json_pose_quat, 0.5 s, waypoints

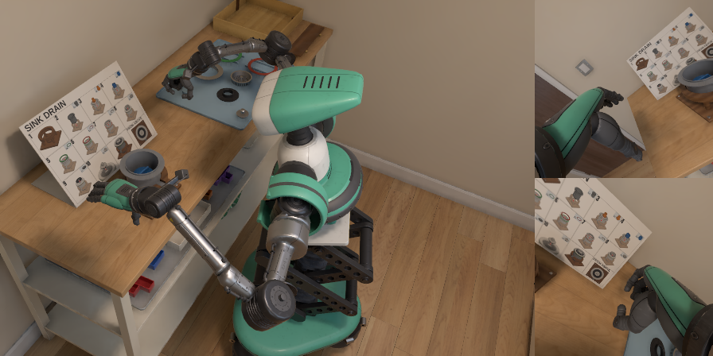R 521 -217 213, 2 1 -100, 96 -27 1, 16, tips 16 24 106, 17 66 107, 6 43 74, -10 40 66, -21 39 60. L 517 328 270, 32 -13 -94, -87 35 -34, 96, tips 15 12 123, 21 -106 124, 4 -106 125, -13 -107 122, -28 -104 102. Base. Camera 118 1066 1235, 4 -69 -72, -98 -15 10
{"right": {"position": [0.521, -0.217, 0.213], "rotation": [0.000, -0.796, -0.605, -0.012], "gripper": 0.016, "thumb": [0.016, 0.024, 0.106], "index": [0.017, 0.066, 0.107], "middle": [0.006, 0.043, 0.074], "ring": [-0.010, 0.040, 0.066], "little": [-0.021, 0.039, 0.060]}, "left": {"position": [0.517, 0.328, 0.270], "rotation": [0.096, -0.549, 0.817, -0.146], "gripper": 0.096, "thumb": [0.015, 0.012, 0.123], "index": [0.021, -0.106, 0.124], "middle": [0.004, -0.106, 0.125], "ring": [-0.013, -0.107, 0.122], "little": [-0.028, -0.104, 0.102]}, "base": [0.000, 0.000, 0.000]}

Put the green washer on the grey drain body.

{"right": {"position": [0.490, -0.401, 0.162], "rotation": [0.004, -0.823, -0.569, -0.008], "gripper": 0.015, "thumb": [0.017, 0.026, 0.106], "index": [0.017, 0.068, 0.107], "middle": [0.006, 0.043, 0.075], "ring": [-0.011, 0.040, 0.066]}, "left": {"rotation": [0.096, -0.550, 0.817, -0.145]}, "base": [0.000, 0.000, -0.001]}
